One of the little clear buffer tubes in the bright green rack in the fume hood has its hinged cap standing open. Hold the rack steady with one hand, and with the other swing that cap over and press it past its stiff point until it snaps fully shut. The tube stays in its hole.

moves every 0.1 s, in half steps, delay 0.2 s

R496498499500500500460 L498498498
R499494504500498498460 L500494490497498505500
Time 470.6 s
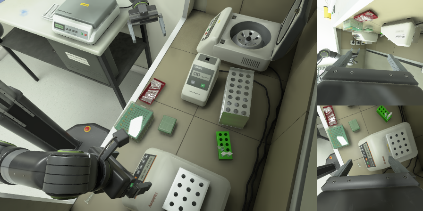C560 R471639283529593523574494433110e391621285 L479653413523524406597503525110e399608470

R502486510499496496460 L506488477490492510500
R508474521499492492500 L517482458481486518500
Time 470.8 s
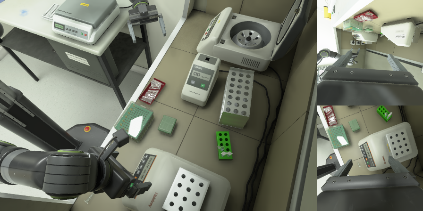C560 R471639283529593523574494433110e391621285 L479653412523524406597503525110e399608470

R512460532496486490500 L526476441472482525500
R514450536498484488460 L531472432467480530500
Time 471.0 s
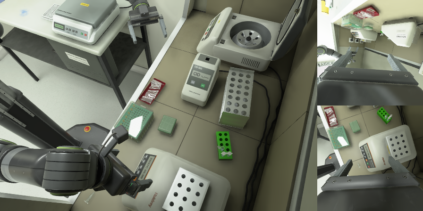C560 R472637285530592523576492435110e392620286 L480652409526521406595510529110e399609469

R516444534500482486460 L531472432467480532500
R516444532500480486460 L531472432467480532500
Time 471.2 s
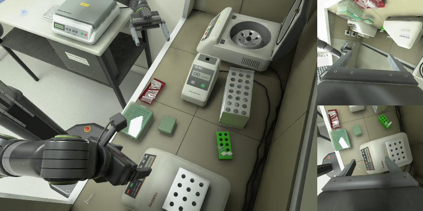C560 R474633289532591524579488440082e393619288 L484649402531512406591524533110e400612466

R515444530500480486460 L531474434465480532500
R515444528502480486460 L534474437465480530500
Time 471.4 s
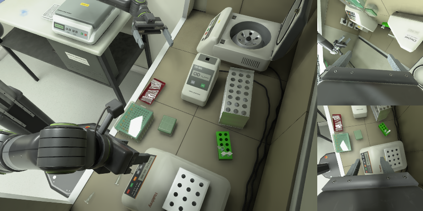C560 R476626293536590526582483446053e395617290 L488646394537505407584540536110e400617462

R515446528502480486469 L534476439467480530500
R513450526500480488500 L533478442467480530500
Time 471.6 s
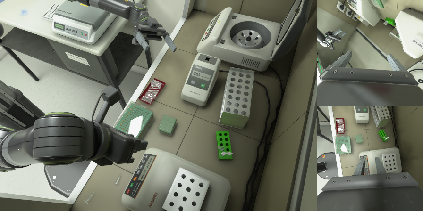C560 R479620296538588529585479452024e398615291 L492643387544497410576555536110e400622457

R509454527500482488500 L535478445465480530500
R506466521500488490500 L536478449465480530500
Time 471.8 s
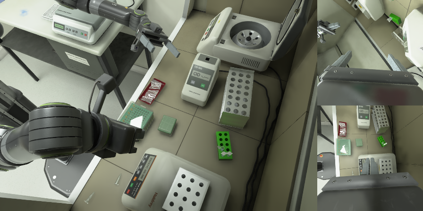C560 R481615299540586532587474459000e400612291 L496641380551492415566568533110e400626452

R502478514501492494500 L536478451465480530500
R499490506 L535480453465480530500
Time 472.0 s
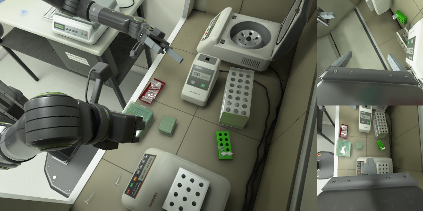C560 R482610302542584535589470465000e402610291 L500639374559487420554579527110e400630445

R496496501500500498500 L537482455467480530500
L537486457467480532500
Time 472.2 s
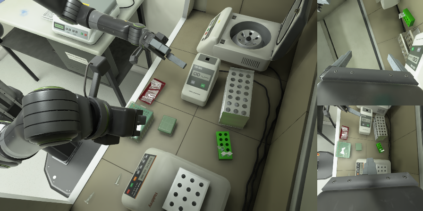C560 R482608304542583536589469467000e402609291 L505637369567484427542589519110e400634438

L536488459465482532500
R498498500 L536488459465482530500
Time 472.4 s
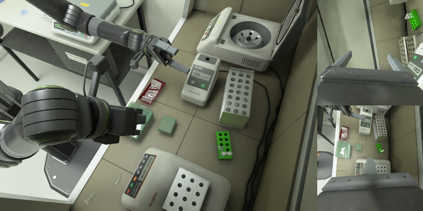C560 R482608304543583536589468467000e402609292 L509635364574484435530595510110e401637431

L536492461467480530500
R496498499 L534494462467480532500
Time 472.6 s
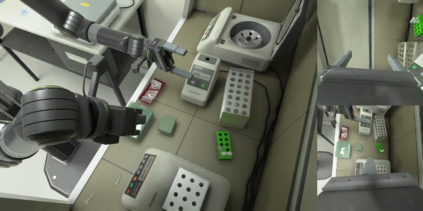C560 R482608304543583536589468467000e402609292 L514634360580485442517598498110e402639424

L532496462465482534500
L530498462465482532500
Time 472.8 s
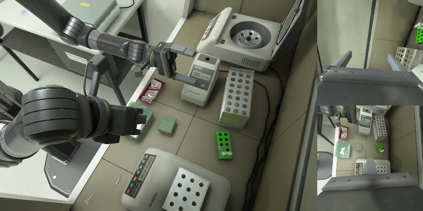C560 R483608304543583536589468467000e403609292 L518634355586488451506599486110e404641417

L530500462467480532500
L528500461469480534500
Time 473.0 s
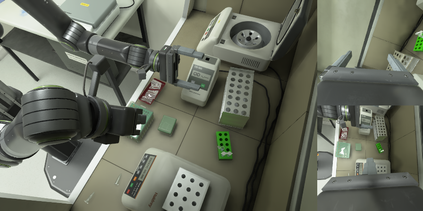C560 R482608304543583536589468467000e402609292 L522633351590494458494596472110e406641409

L526502461469480534500
L524504461469480532500
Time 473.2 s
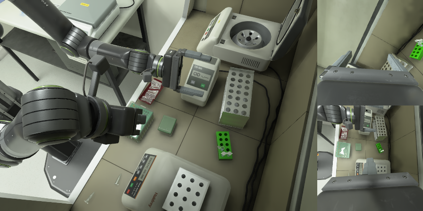C560 R482608304543583536589468467000e402609292 L526634347594500466485590460110e409641402

L520502462469480532500
L518502462469480534500
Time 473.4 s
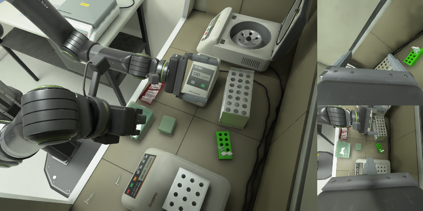C560 R482608304543583536589468467000e402609292 L529634342596509472477582447110e412640395

L516500465469478532500
L514500465471476531500
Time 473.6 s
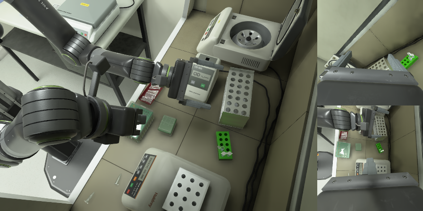C560 R482608304543583536589468466000e402609292 L531635338596518478472572436110e415638389

L514500465471476531500
L512498463471476531500
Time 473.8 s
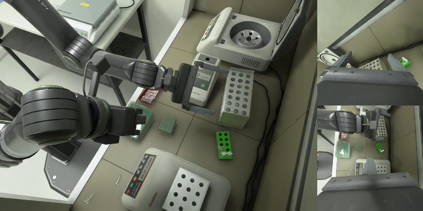C560 R482608304543583536589468467000e402609292 L534635334595528484470560426110e419635383

L508498464471476529500
L506498464471474529500
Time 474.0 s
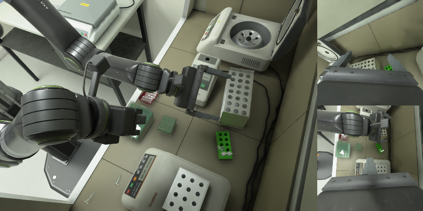C560 R482608304543583536589468466000e402609292 L536636330592537489471547417110e423632377

R496498501 L506498464473474531500
L504494465473474529500
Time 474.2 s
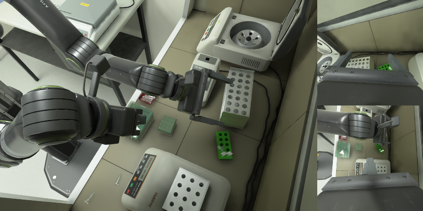C560 R482608304543583536589468466000e402609292 L537636326588547493475533409110e428627373

L502496465473472529500
L500496467477474528500
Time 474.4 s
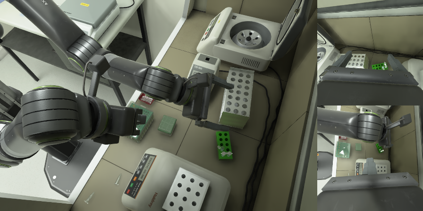C560 R482608304543583536589468466000e402609292 L538636322583556496481521404110e433622368

L499496472480478524500
L497496482484486515500
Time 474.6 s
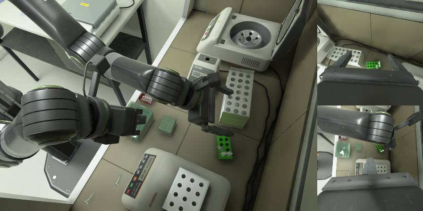C560 R482608304543583536589468466000e402609292 L538636318576565498490509401110e438616364

hold
hold
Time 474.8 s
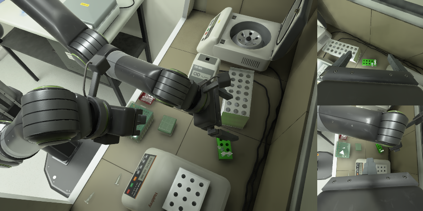C560 R482608303543583536589468466000e402609292 L539635315571571499498502400110e442610361

hold
hold
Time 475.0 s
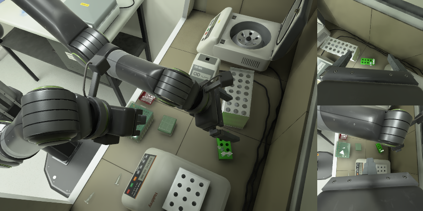C560 R482608304543583536589468466000e402609292 L539635315570572499499500400110e443609360

hold
L496498499
R494498499
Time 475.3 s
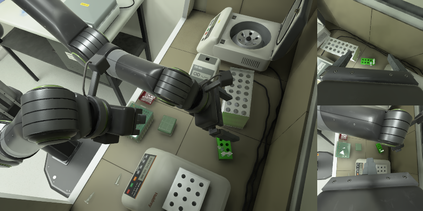C560 R482608304543583536589468467000e402609292 L538635315570572499498500400110e443609360

L494496499
hold
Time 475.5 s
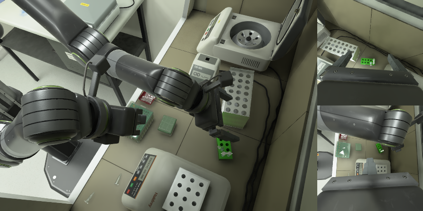C560 R482608304543583536589469467000e402609292 L538635315570572499498500400110e443609360

hold
hold
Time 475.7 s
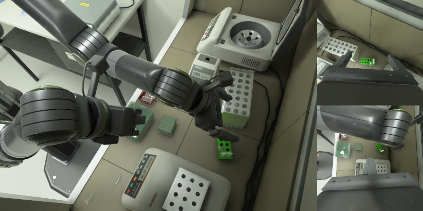C560 R482608304543583536589468466000e402609292 L538635315570572499498500400110e442609360

hold
R498504500e505502491 L496504501e508496497
R496516499e505514491 L496516501e508508497
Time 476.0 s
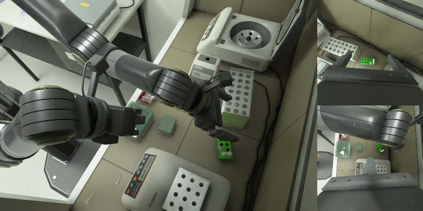C560 R482608304543583536589468466000e402609292 L538635315570572499498500400110e442609360

R496528499e503526491 L496528501e508520497
R498538500e501534494 L498538500e508528497
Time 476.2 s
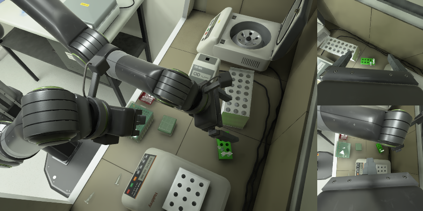C560 R482609304543583536589469467000e402610292 L538636315570572499498500400110e442610360

R498548500e499540496 L498548500e506532497
R496548501e499540496 L496546501e506532497
